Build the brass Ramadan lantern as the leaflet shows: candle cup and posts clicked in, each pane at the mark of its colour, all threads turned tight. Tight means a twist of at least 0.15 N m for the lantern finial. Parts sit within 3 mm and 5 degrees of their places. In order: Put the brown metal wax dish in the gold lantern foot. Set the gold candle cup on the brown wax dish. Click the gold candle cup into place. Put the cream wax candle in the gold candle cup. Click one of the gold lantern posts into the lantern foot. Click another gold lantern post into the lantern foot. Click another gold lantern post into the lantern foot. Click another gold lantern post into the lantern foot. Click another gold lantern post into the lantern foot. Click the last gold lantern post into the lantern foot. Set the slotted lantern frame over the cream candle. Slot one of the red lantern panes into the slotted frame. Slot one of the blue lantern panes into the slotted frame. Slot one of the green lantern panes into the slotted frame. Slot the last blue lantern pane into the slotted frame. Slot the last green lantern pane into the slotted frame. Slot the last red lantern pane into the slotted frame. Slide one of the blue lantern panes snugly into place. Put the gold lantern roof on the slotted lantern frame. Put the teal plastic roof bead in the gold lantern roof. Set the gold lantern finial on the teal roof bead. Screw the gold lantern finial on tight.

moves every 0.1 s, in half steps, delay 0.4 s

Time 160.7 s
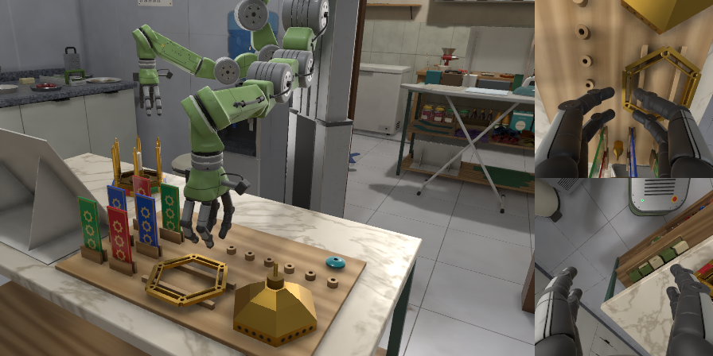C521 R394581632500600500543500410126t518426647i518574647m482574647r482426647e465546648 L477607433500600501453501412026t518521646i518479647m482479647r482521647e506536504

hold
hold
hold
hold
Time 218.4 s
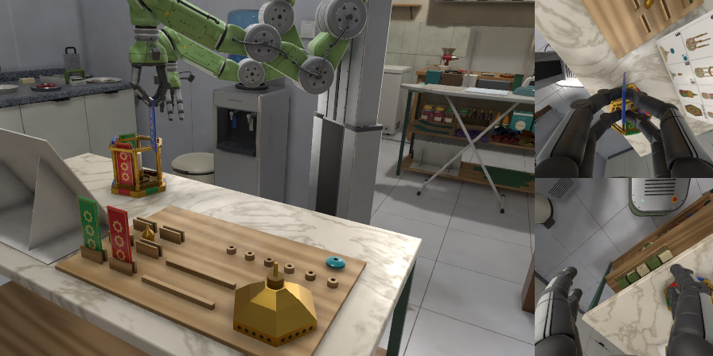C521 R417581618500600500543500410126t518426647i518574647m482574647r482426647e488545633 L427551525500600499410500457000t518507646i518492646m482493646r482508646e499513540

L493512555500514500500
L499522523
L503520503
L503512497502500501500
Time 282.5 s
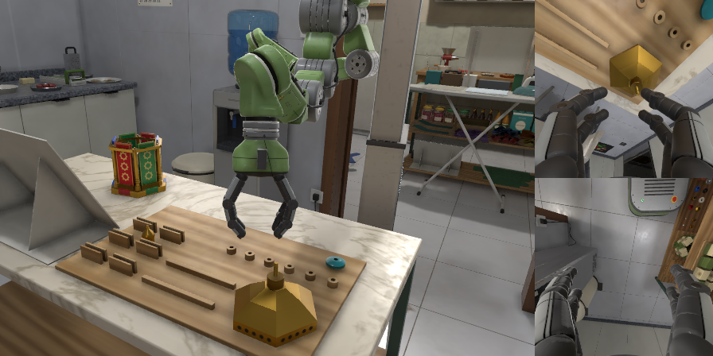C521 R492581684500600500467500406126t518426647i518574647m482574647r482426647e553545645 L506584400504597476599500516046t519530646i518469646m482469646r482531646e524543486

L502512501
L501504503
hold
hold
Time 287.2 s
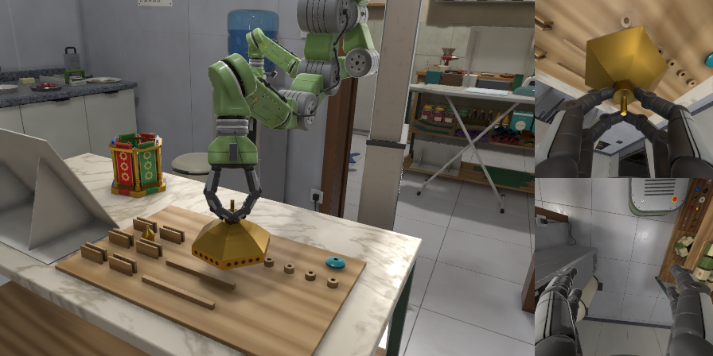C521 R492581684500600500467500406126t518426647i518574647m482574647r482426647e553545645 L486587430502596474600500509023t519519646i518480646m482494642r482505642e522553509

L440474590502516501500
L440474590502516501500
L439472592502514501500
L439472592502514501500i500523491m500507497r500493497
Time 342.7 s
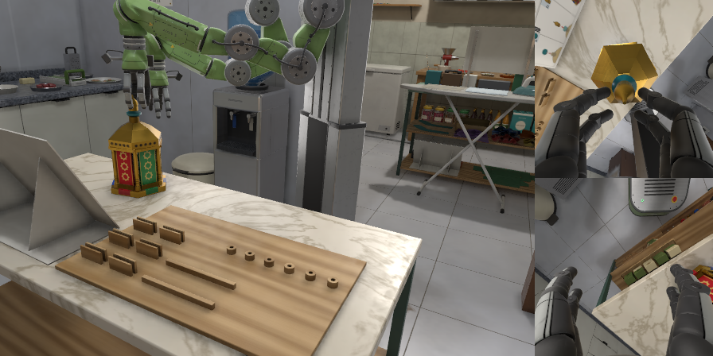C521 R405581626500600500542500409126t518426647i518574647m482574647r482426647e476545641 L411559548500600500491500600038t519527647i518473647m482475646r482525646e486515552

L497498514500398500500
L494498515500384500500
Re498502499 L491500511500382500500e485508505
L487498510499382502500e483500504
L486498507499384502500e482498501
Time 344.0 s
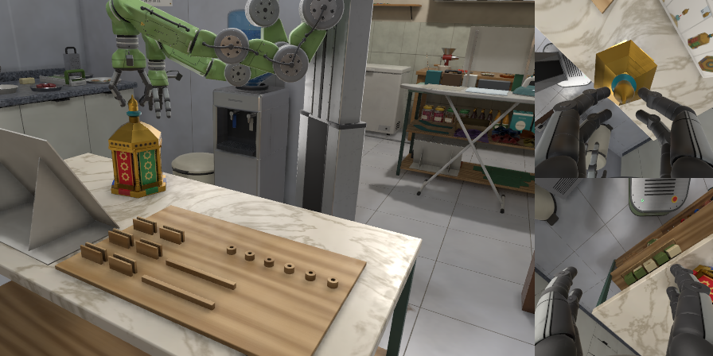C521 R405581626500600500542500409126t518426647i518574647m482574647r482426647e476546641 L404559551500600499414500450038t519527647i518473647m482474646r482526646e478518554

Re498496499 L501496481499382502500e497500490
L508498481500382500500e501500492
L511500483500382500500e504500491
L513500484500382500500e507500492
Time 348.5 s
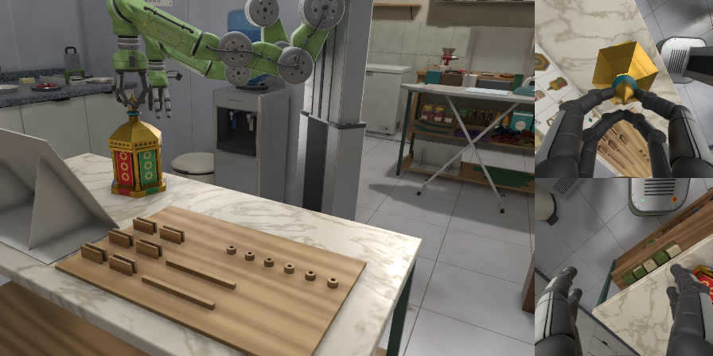C521 R405581626500600500542500409126t518426647i518574647m482574647r482426647e476545641 L408559543500600499591500542022t518519645i518481646m482495646r482504646e481520551

L487496505500614500500i499543473
L488496508500614500500e486486503
L491496511500614500500e486496503
L493498512500614500500e490498504
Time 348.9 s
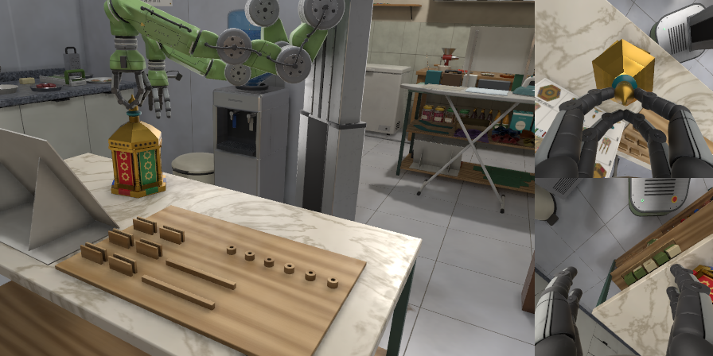C521 R405581626500600500542500409126t518426647i518574647m482574647r482426647e476545641 L406560543500600500599500487022t518519645i518481646m482495646r482504646e480516550

L496496516500614500500e491496505
L500496517500614500500e493496506
L504496517500614500500e495498507
L507496516500612500500e500498506
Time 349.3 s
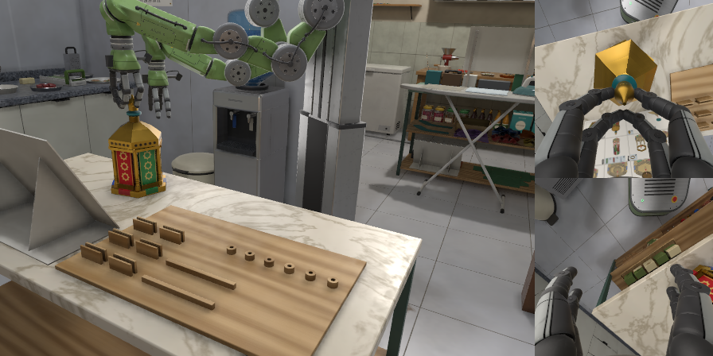C521 R405581626500600500542500409126t518426647i518574647m482574647r482426647e476545641 L403560545500600500558499419022t518519645i518481646m482495646r482504646e478514551

L509498515500614500500e502500505
L514498514500614500500e504502506
L516496513500614500500e507502505
L518496509500614500500t500470484i499543473e509502504
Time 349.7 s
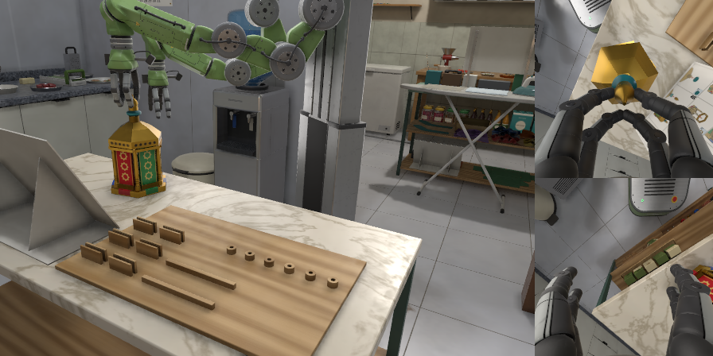C521 R405581626500600500542500409126t518426647i518574647m482574647r482426647e476545641 L402560548500600500480500402022t518519645i518481646m482495646r482504646e478514553

L519496506500614500500i499543473e510502502
L521498502500614500500i499543473e513502501
L520498499498614499500i499543473e511502500
L519498495498614499500i499543473e512504498
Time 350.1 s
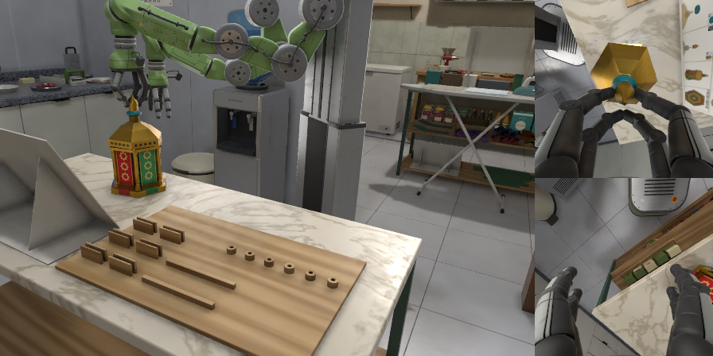C521 R405581626500600500542500409126t518426647i518574647m482574647r482426647e476545641 L404560551500600500415500447022t518519645i518481646m482495646r482504646e480515554

L518496492500612500500i498543473e510502496
L516496492500598500500i498543473e509500495
L512496492500582500500i498543473e506500496
L510496491500574500500i498543473e504500495
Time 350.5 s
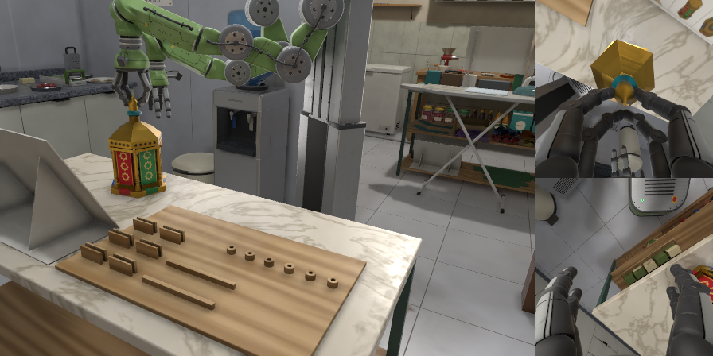C521 R405581626500600500542500409126t518426647i518574647m482574647r482426647e476545641 L407560552500600500404500527022t518519645i518481646m482495646r482504646e483516554

L508496490500572500500i498543473e502500494
Re498502499 L506496490500574500500t500472487i498539477m500538472r500461470e502496494
L506496490500568500500t500470485i498543473m500541467r500458466
L506496491500544500500i498543473
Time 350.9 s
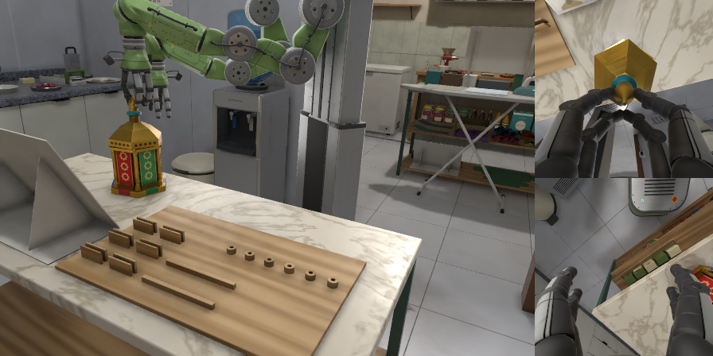C521 R405581626500600500542500409126t518426647i518574647m482574647r482426647e476545641 L410560550500600500441500581022t519519645i518481646m482495646r482504646e485516553

Li498543472r500458465
Li498543472
L503496499499502502500i499543473
Li499543473
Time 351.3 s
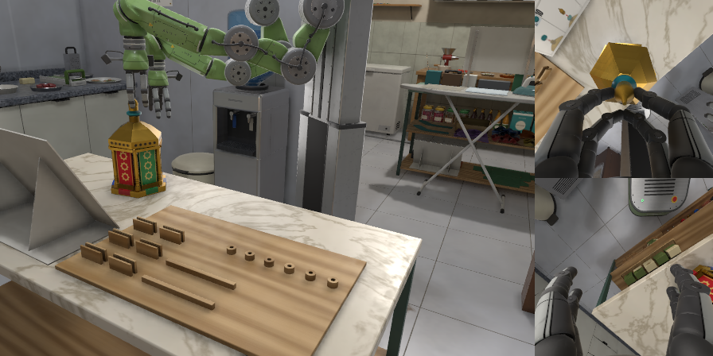C521 R405581626500600500542500409126t518426647i518574647m482574647r482426647e476545641 L411560548500600500485500599022t520519645i518481646m482495646r482504646e486515553

Li499543473
L503496499500500500500
L502496501500490500500
L502494501500478500500
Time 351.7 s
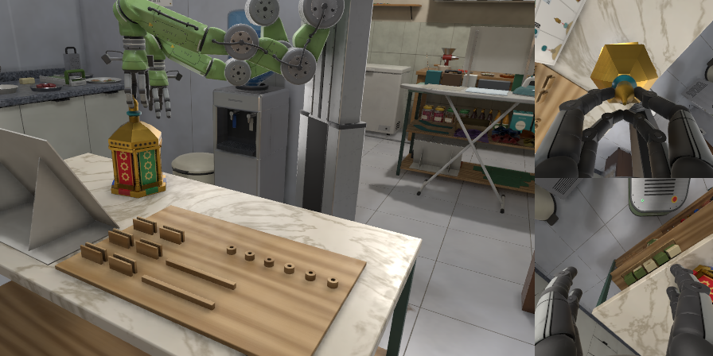C521 R405581626500600500542500409126t518426647i518574647m482574647r482426647e476545641 L411560548500600500488500599022t520519645i518481645m482495646r482504646e486515553

L501494503499472502500
L501496503499472502500
L504498502499482502500t499472487i499540476m500539471r500460469
Lt499478491i499533483m500532479r500467478
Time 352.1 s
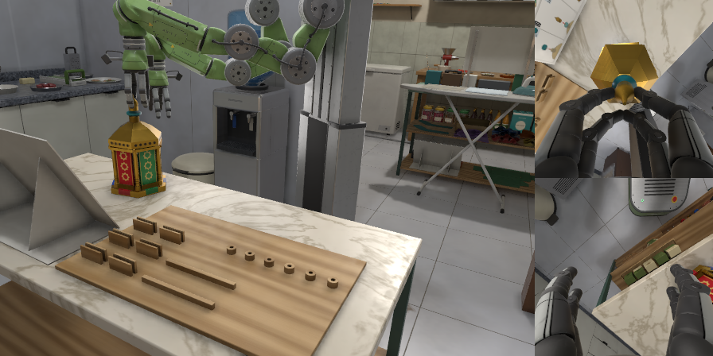C521 R405581626500600500542500409126t518426647i518574647m482574647r482426647e476545641 L411560548501600500482500598022t520519645i518481645m482495646r482504646e485515553

L503498499t499485494i499524489m500524486r500475485
L503498499500500500500t500486495i499521491m500521488r500478487
Li499521491
Li499521491m500522488
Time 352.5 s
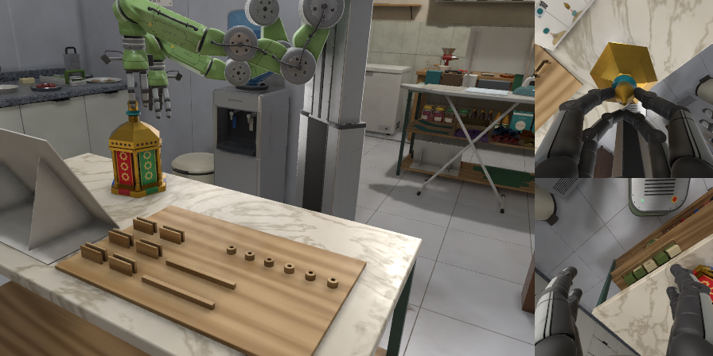C521 R405581626500600500542500409126t518426647i518574647m482574647r482426647e476545641 L410560548500600499467501594022t519520646i518481646m482495646r482504646e485516553

hold
Lt500489497i499516494m500517492r500482491
Lt500496499i500506499m500506498r500494498
L504494502t500501500i500499500m500499500r500501500
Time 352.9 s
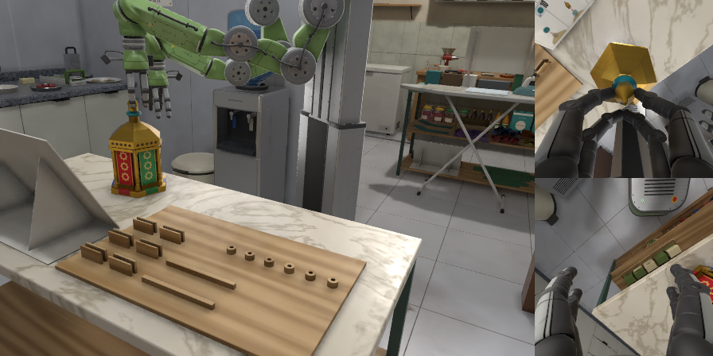C521 R405581626500600500542500409126t518426647i518574647m482574647r482426647e476545641 L410560548500600499467501594024t519521646i518481646m482494646r482504646e485516553

hold
Lt500501499i500499499m500499499r500501499
Lt500502499i500499499m500498499r500502499
L503496499t500506500i500495500m500493500r500507500
L503482499t500510500i500490500m500483500r500516500
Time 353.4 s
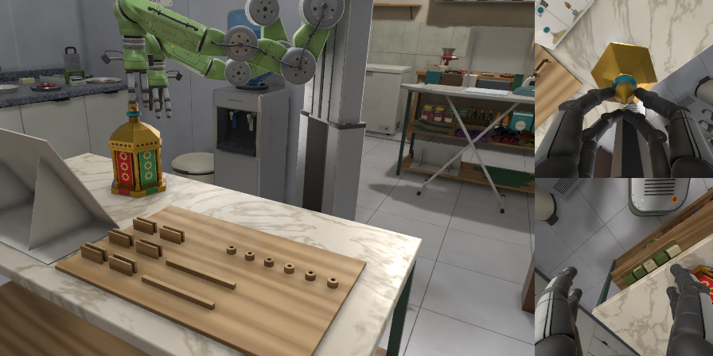C521 R405581626500600500542500409126t518426647i518574647m482574647r482426647e476545641 L410559549500600499467501594028t519523647i518479646m482492647r482506647e485516553

L503466499t500507500m500482500r500519500
L501452498t500502500i500496500m500487500
L496446498t500500501i500498500m500492500r500510500e484472498
L477454497t500506500i500494500m500490500r500511500
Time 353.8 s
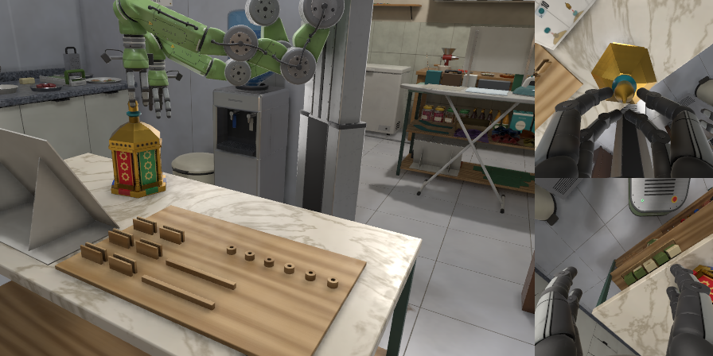C521 R405581626500600500542500409126t518426647i518574647m482574647r482426647e476545641 L410558549500600499467501594039t519529646i518474646m482485646r482513647e485515553

L456468497t500508500i500492500m500489500r500511500
L439480497t500505500
L430492497
L428496497
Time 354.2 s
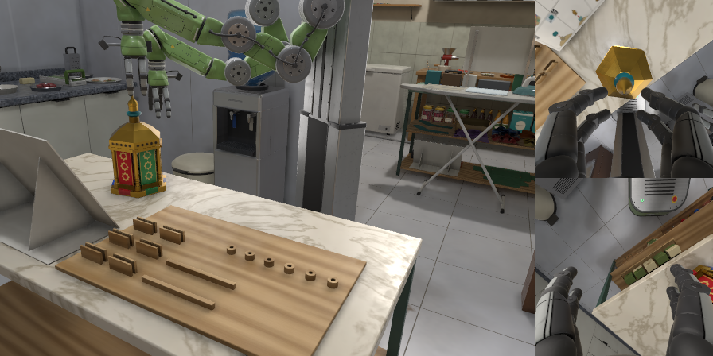C521 R405581626500600500542500409126t518426647i518574647m482574647r482426647e476545641 L408548548500600499467501594049t519533647i518468646m482470646r482530647e482509553

L435498495
L451496497
L467498497
L484498498
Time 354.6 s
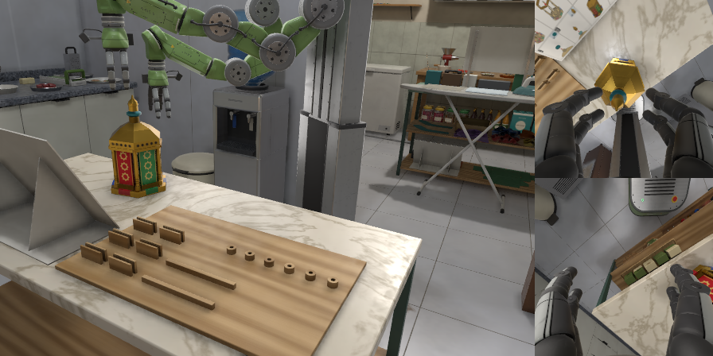C521 R404582626500600500542500409126t518426647i518574647m482574647r482426647e476545641 L394546548502600499467501594060t519538647i518462646m482462646r482538646e468502552

hold
L503500499501500503500
hold
hold
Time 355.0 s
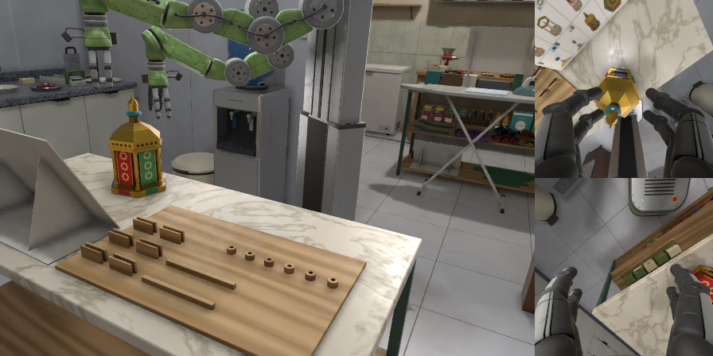C521 R405581626500600500542500409126t518426647i518574647m482574647r482426647e476545641 L385546547501600499467501594060t519538647i518462646m482462646r482538646e461498552

hold
hold
hold
L505500498
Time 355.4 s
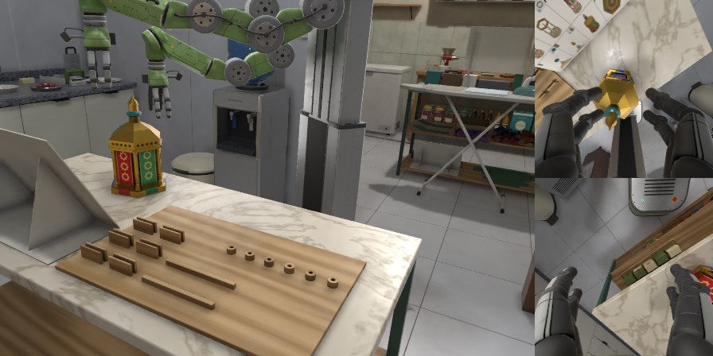C521 R405581626500600500542500409126t518426647i518574647m482574647r482426647e476545641 L385546547500600500467500594060t519538647i518462646m482462646r482538646e461498552

hold
hold
hold
hold
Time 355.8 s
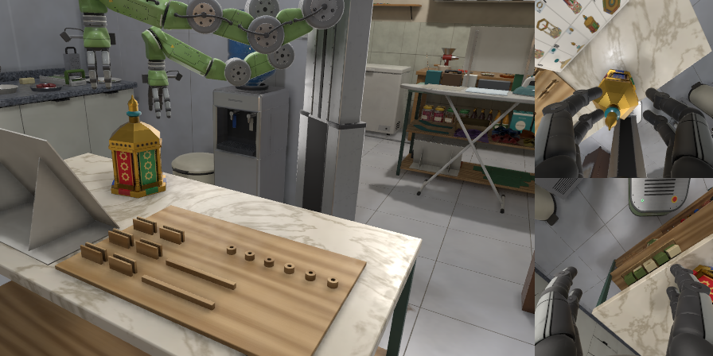C521 R405581626500600500542500409126t518426647i518574647m482574647r482426647e476545641 L385546547500600500467500594060t519538647i518462646m482462646r482538646e461498552

hold
hold
hold
hold
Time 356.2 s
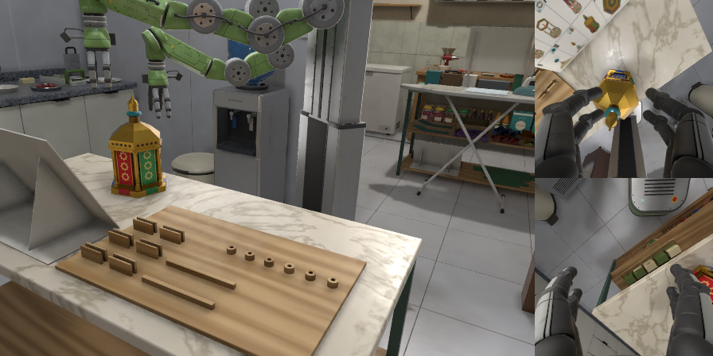C521 R405581626500600500542500409126t518426647i518574647m482574647r482426647e476545641 L385546547500600500467500594060t519538647i518462646m482462646r482538646e461499552

done
